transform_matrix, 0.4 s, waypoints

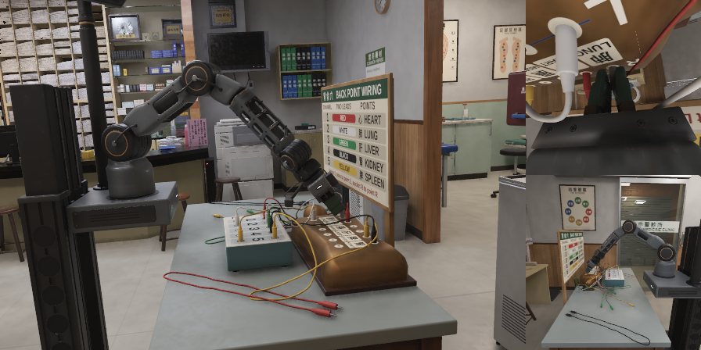R 650 -217 103, 57 -12 -81, 20 98 -1, 11. Base. Camera 323 -1284 390, 11 98 -16, 99 -12 -6
matrix: -0.796 0.196 0.572 0.650 0.154 0.981 -0.121 -0.217 -0.585 -0.008 -0.811 0.103; gripper: 0.011
base: 0.000 0.000 0.000

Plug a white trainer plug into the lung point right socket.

matrix: -0.803 0.194 0.564 0.649 0.156 0.981 -0.115 -0.217 -0.576 -0.004 -0.818 0.104; gripper: 0.022
